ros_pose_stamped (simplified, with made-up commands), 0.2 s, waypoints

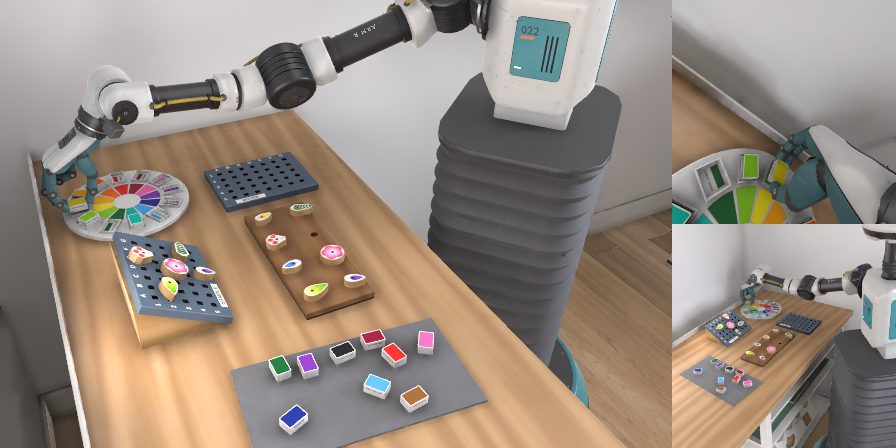R 502 -731 39, 0 1 -100, 77 -63 0, 28, tips 15 25 124, 24 69 125, 6 69 125, -10 41 59, -22 40 54. Base. Camera 1202 119 703, -74 -33 -58, -42 91 1
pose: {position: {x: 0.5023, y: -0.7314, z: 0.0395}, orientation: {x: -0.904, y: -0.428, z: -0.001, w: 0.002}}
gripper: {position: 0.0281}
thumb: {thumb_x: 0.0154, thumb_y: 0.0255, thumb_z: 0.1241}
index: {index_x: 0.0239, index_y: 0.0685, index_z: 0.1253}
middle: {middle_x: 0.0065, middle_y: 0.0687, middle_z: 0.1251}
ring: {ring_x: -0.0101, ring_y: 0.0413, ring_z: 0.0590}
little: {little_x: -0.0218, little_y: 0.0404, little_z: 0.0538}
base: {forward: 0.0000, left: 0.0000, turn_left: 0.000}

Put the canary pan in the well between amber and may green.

pose: {position: {x: 0.5023, y: -0.7327, z: 0.0358}, orientation: {x: -0.903, y: -0.430, z: -0.001, w: 0.000}}
gripper: {position: 0.0131}
thumb: {thumb_x: 0.0159, thumb_y: 0.0331, thumb_z: 0.1224}
index: {index_x: 0.0229, index_y: 0.0635, index_z: 0.1243}
middle: {middle_x: 0.0064, middle_y: 0.0658, middle_z: 0.1242}
ring: {ring_x: -0.0101, ring_y: 0.0423, ring_z: 0.0574}
little: {little_x: -0.0217, little_y: 0.0415, little_z: 0.0518}
